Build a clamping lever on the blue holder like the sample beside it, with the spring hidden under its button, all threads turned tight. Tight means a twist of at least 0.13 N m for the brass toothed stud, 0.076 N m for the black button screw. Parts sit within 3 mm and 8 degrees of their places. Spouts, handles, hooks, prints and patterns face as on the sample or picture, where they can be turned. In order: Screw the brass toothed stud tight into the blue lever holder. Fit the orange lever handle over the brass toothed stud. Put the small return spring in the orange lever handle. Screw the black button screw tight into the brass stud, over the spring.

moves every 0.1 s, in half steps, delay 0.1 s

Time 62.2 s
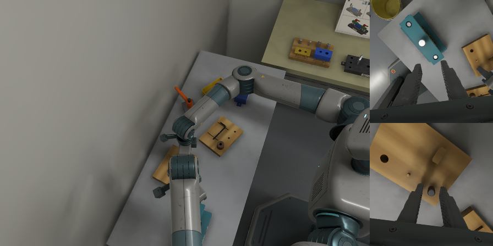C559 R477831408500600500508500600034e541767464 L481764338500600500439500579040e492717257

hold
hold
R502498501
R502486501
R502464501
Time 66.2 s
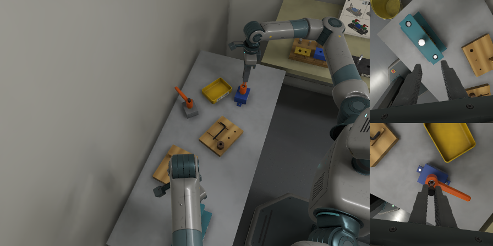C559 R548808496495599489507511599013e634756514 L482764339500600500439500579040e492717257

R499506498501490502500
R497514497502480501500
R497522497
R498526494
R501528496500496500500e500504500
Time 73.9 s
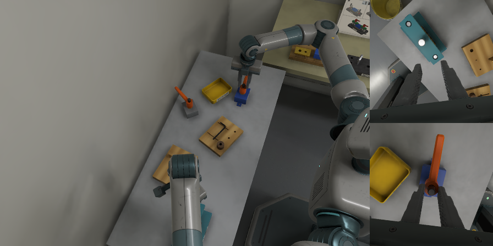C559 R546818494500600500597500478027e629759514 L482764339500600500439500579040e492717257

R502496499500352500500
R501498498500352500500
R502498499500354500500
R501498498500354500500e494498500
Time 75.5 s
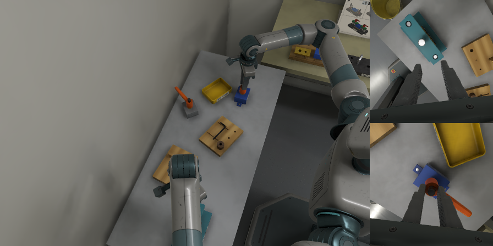C559 R547818494500600500493500600014e629758514 L482764339500600500439500579040e492717257

R501498498500642500500
R501498498499646498500
R501498498499648498500
R501498498499648498500e492498500
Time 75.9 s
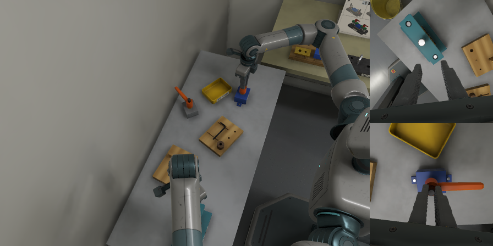C559 R547818494500600500564500577013e629759514 L482764339500600500439500579040e492717257

R501498498500648500500
R501498498500648500500
R501498498500648500500
R501498498500646500500
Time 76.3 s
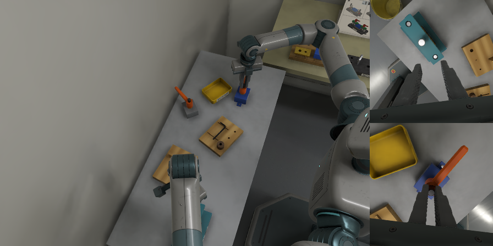C559 R547818494500600500600500505013e629758514 L482764339500600500439500579040e492717257

R501498496500646500500
R501498496500646500500e494500500
R499498496498648501500
R499498498498648501500
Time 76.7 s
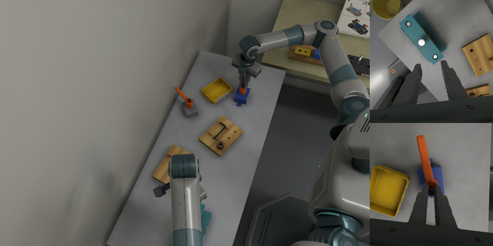C559 R547818494500600501571500429013e629759514 L482764339500600500439500579040e492717257

R499498498498648501500
R499498498500648500500
R499498498500648500500e496496501
R499498498500648500500
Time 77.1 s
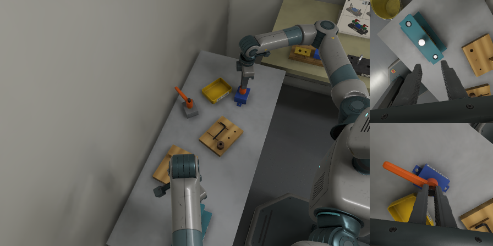C559 R547818494500600500495500400013e629759514 L482764339500600500439500579040e492717257

R499498498501646502500
R499498498501646502500
R499498498501646502500
R499498498500648500500
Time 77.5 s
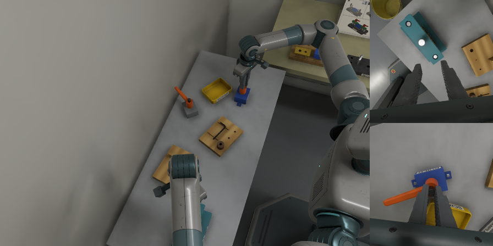C559 R547818494500600500423500436013e629759514 L482764339500600500439500579040e492718257

R499498498500648500500
R499498498500648500500e498496501
R499498498501648502500
R501498498501648502500
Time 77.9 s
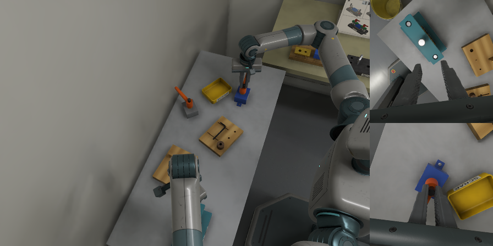C559 R547818494500600500401501514013e629759514 L482764339500600500439500579040e492718257

R501498498500640500500
R501498498500600500500
R499498498500556500500
hold
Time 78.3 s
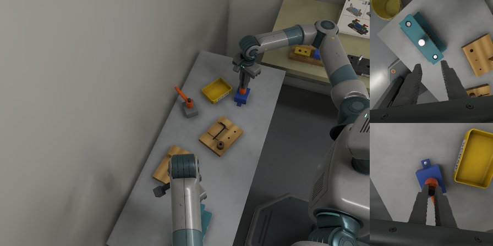C559 R547818494500600500439500579013e629759514 L482764339500600500439500579040e492718257

hold
hold
hold
R501498498500454500514
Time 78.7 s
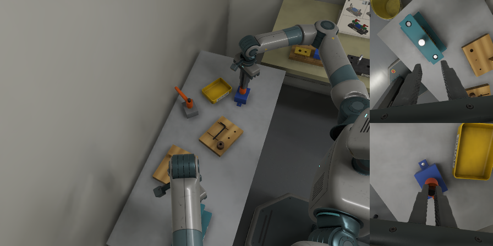C559 R547818494500600500446500584013e629759514 L482764339500600500439500579040e492718257

R501496498500408500500
R501498498500370500500
R501498498501358502500
R501498498501354502500e498494501
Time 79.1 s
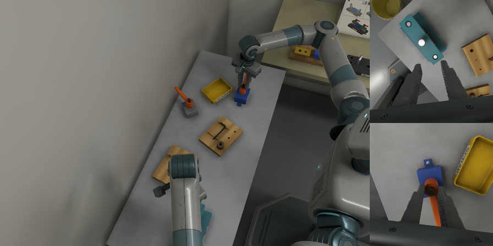C559 R546818494500600500418501558027e629759514 L481764339500600500439500579040e492718257

R501498498501352502500
R502496499500352500500
R502498499500352500500
R502498499500354500500
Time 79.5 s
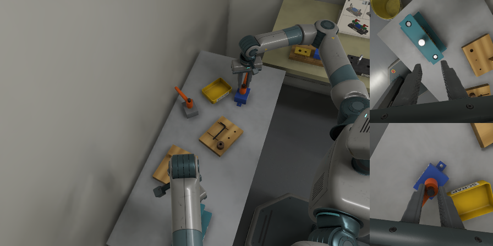C559 R546818494500600500402500479027e629759514 L482764339500600500439500579040e492718257

R501498498501354502500
R501496498501354502500
R501496498501352502500e496498499
R501498498500352500500
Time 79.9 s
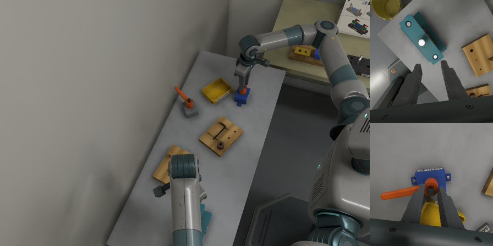C559 R546818494500600500449500414027e629759514 L482764339500600500439500579040e492718257

R501498498500352500500
R501500498500352500500
R501498498500354500500
R501498498500354500500e496494501
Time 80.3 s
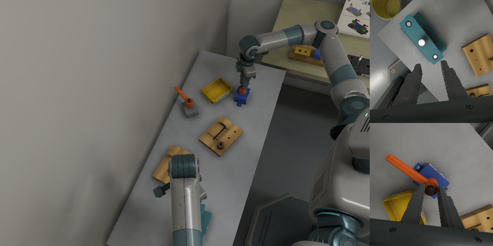C559 R546818494500600500530500405027e629759514 L482764339500600500439500579040e492717257

R501496498500354500500
R502496499500352500500
R502496499500352500500
R502498499500352500500
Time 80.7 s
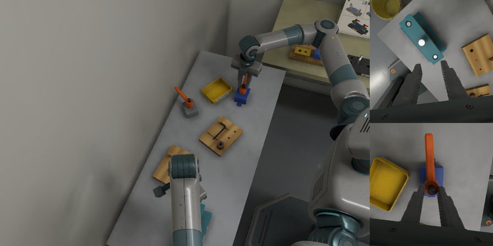C559 R546818494500600500591500458027e629758514 L482764339500600500439500579040e492717257

R501498498500352500500
R501498498500352500500
R501498498500354500500e494496500
R501498498500354500500
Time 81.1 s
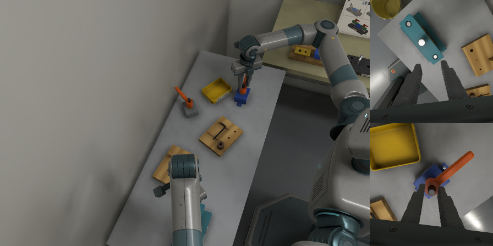C559 R546818494500600500592500539027e629759514 L482764339500600500439500579040e492717257

R501498498500354500500
R501498498500352500500
R501498498500360500500
R501498498500398500500
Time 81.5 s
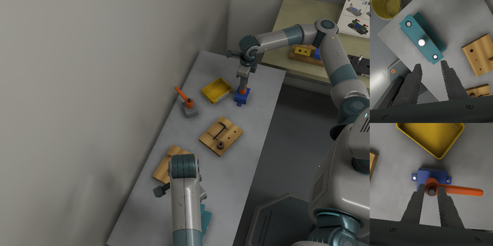C559 R546818494500600500533500594027e629758514 L482764339500600500439500579040e492717257

hold
hold
hold
hold
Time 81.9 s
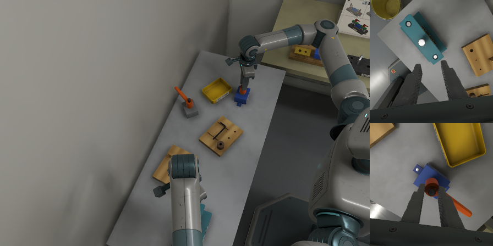C559 R546818494500600500490500599027e629759514 L482764339500600500439500579040e492717257

hold
R502498499500546500473
R502498499500592500500e498496501
R501498498500628500500
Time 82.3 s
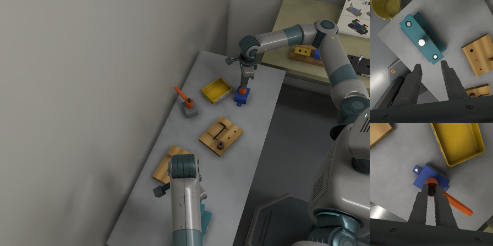C559 R546818494500600500500500600013e629759514 L482764339500600500439500579040e492717257

R501498498500642500500
R501498498500646500500
R501498498500648500500
R501498498500646500500
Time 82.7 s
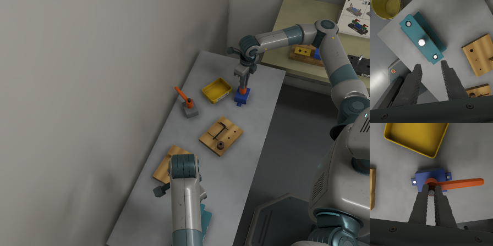C559 R546818494500600500571500570013e629758514 L482764339500600500439500579040e492717257

R501498496500646500500e494498500
R501498496500646500500
R501498496500648500500
R501498496500648500500
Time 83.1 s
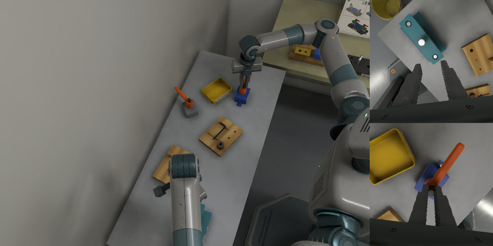C559 R547818494500600500600500495013e629758514 L482764339500600500439500579040e492717257

R501498496500648500500
R501498496500646500500
R499498496500646500500e494500500
R499498496500646500500
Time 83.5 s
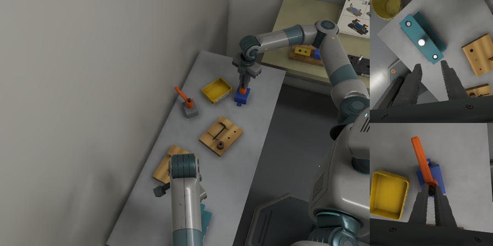C559 R547818494500600500563500423013e629759514 L482764339500600500439500579040e492717257

R499498496500648500500
R499498496500648500500
R499498498500648500500
R499498498500646500500e492496500
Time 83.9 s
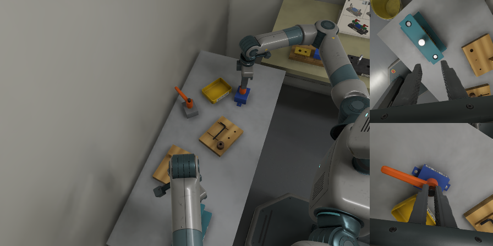C559 R547818494500600500485500401013e629759514 L482764339500600500439500579040e492717257

R499498498500646500500
R499498498500646500500
R499498498500648500500
R499498498500648500500
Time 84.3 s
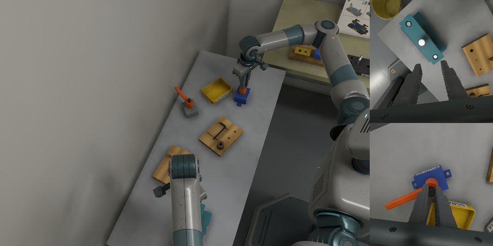C559 R547818494500600500417500444013e629759514 L482764339500600500439500579040e492718257

R499498498500648500500
R499498498500646500500
R499498498500646500500
R499498498500648500500e494498500
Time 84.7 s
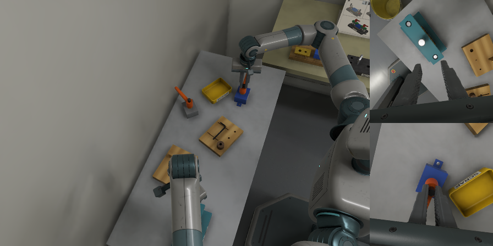C559 R547818494500600500403500523013e629759514 L482764339500600500439500579040e492718257

R501498498500640500500
R501496498500602500500
hold
hold
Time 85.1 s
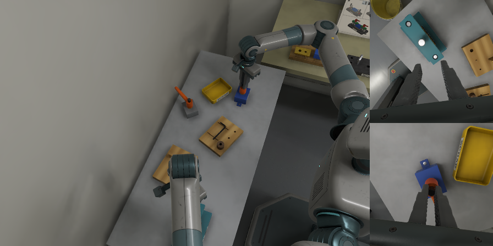C559 R546818494500600500442500581013e629759514 L482764339500600500439500579040e492717257

hold
hold
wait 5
R501496498500454500514
R501496498500408500500
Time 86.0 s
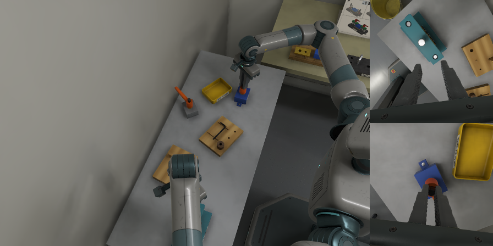C559 R546818494500600500445500584013e629759514 L482764339500600500439500579040e492717257

R503496497500372500500
R501498498500358500500
R502498499500354500500e498496501
R502498499500352500500
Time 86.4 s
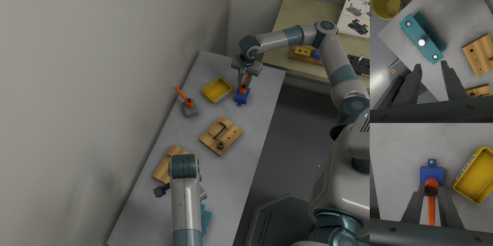C559 R547818494500600500408500539027e629759514 L482764339500600500439500579040e492717257

R502496499500354500500
R501498498500354500500
R501498498500354500500
R501498498500352500500
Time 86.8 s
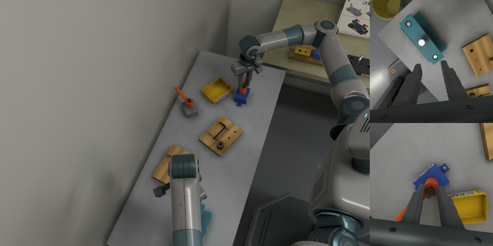C559 R547818494500600500409500459027e629759514 L482764339500600500439500579040e492717257

R501498498500352500500e498496501
R501498498498352501500
R501498498498354501500
R501498498500354500500
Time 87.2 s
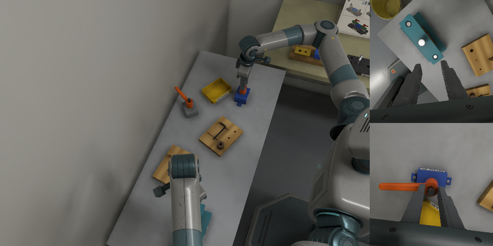C559 R547818494500600500469500405027e629759514 L482764339500600500439500579040e492717257

R501498498500354500500
R501496498500352500500
R501496498500352500500
R501498498500352500500e498498501
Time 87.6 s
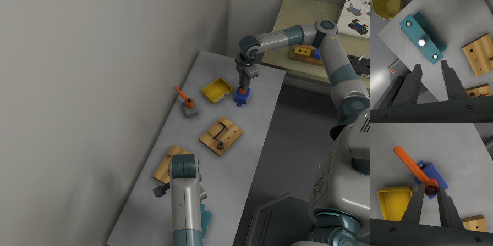C559 R547818494500600500549500413027e629759514 L482764339500600500439500579040e492717257

R502498499500354500500
R502498499500354500500
R502498499500354500500
R501498498500352500500
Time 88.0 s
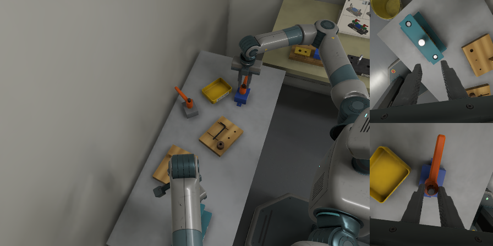C559 R547818494500600500598500478027e629759514 L482764339500600500439500579040e492717257

R501498498500352500500e498498501
R501498498500352500500
R501496498500354500500
R501496498500354500500
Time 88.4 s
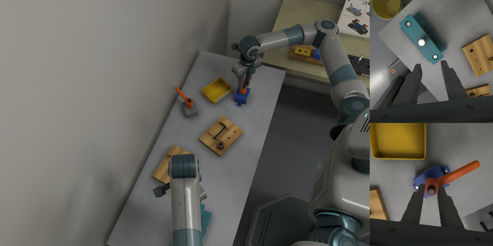C559 R547818494500600500582500558027e629759514 L482764339500600500439500579040e492717257

R501496498500354500500
R501498498500360500500e494498500
R501498498500398500500
hold
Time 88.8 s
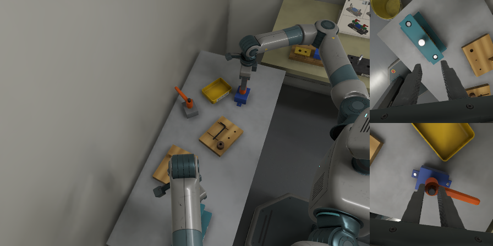C559 R547818494500600500514500599027e629759514 L482764339500600500439500579040e492717257

R502498499
hold
hold
hold
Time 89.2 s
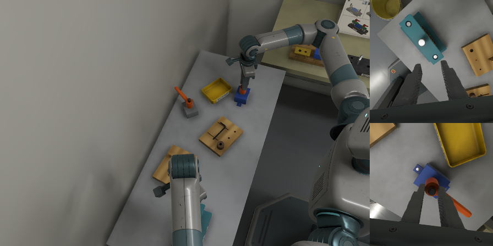C559 R547818494500600500489500599027e629758514 L482764339500600500439500579040e492717257

R501498498500546500473
R501498498500592500500
R501498498500628500500
R501498498500642500500e494498500
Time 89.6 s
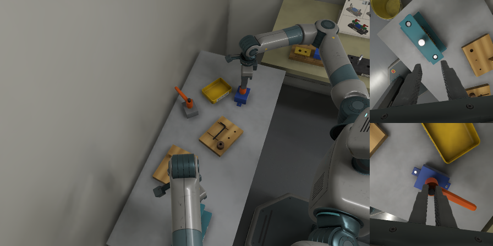C559 R547818494500600500518500598013e629758514 L482764339500600500439500579040e492717257

R501498498500646500500
R501498498500648500500
R501498498500648500500
R501498498500646500500
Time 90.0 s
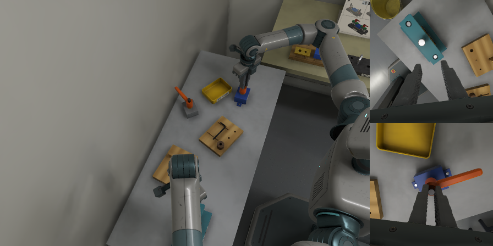C559 R547818494500600500584500554013e629758514 L482764339500600500439500579040e492717257

R501498498500646500500
R501498498500646500500e494500500
R501498498500648500500
R501498498500648500500
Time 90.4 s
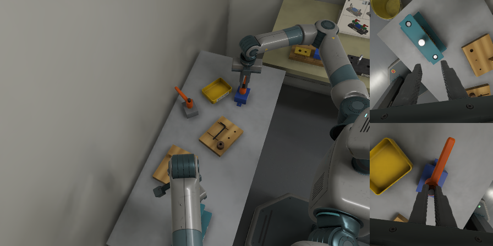C559 R547818494500600500597500474013e629759514 L482764339500600500439500579040e492717257

R501498498500648500500
R501498498500648500500
R501498498500646500500e494500500
R501498498500646500500
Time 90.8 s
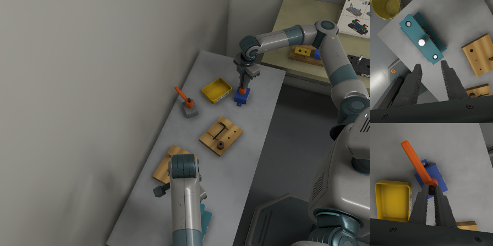C559 R547818494500600500546500411013e629759514 L482764339500600500439500579040e492717257

R501498498500646500500
R501498498500648500500
R501498498498648501500e498500501
R501498498498648501500
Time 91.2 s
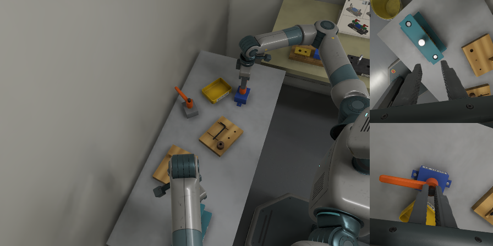C559 R547818494500600500465500406013e629759514 L482764339500600500439500579040e492717257

R501498498500648500500
R501498498500648500500
R501498498500646500500
R501498498500646500500e498498501
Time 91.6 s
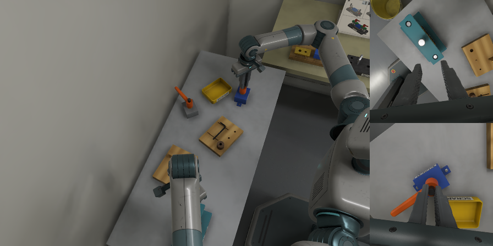C559 R547818494500600500407500463013e629759514 L482764339500600500439500579040e492717257

R501498496500646500500
R501498498500648500500
R501498498500648500500
R501498498500640500500
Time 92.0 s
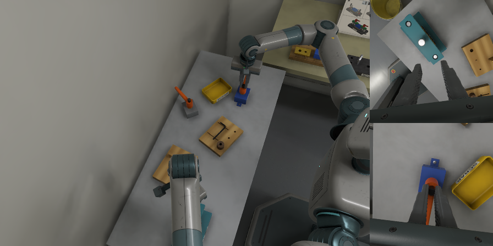C559 R547818494500600500410500543013e629759514 L482764339500600500439500579040e492717257

R501498498500602500500
hold
hold
hold
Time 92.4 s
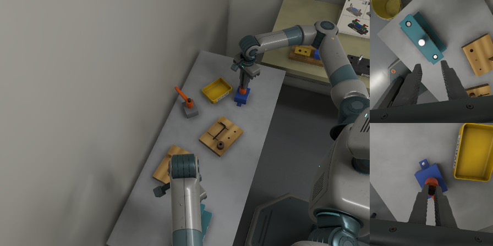C559 R547818494500600500445500584013e629760514 L482764339500600500439500579040e492717257

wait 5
R501500498
hold
hold
R501500498500454500514
R501500498500408500500e498498501
R499498498501372502500
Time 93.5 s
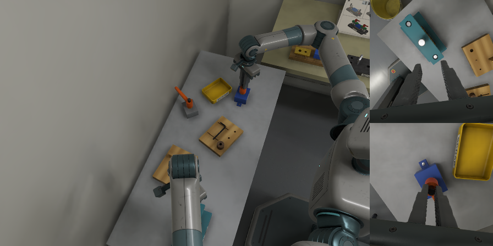C559 R547818494500600500442500582027e629760514 L482764339500600500439500579040e492717257

R501496498501360502500
R501496498500356500500
R501498498500354500500
R501498498500352500500e494498500
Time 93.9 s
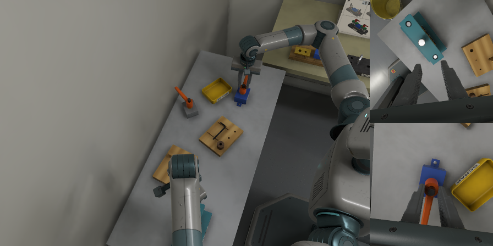C559 R547818494500600500402500521027e629759514 L482764339500600500439500579040e492717257

R501498498500352500500
R501496498501354502500
R501496498501354502500
R502498499500354500500
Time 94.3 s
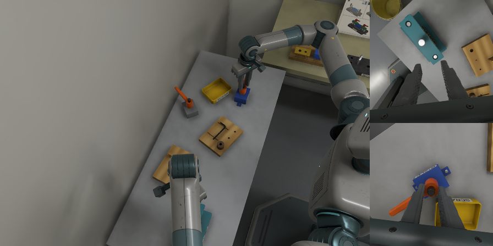C559 R547818494500600500419500441027e629759514 L482764339500600500439500579040e492717257

R502498499500354500500e494498500
R499498498500354500500
R499498498500354500500
R501496498500352500500
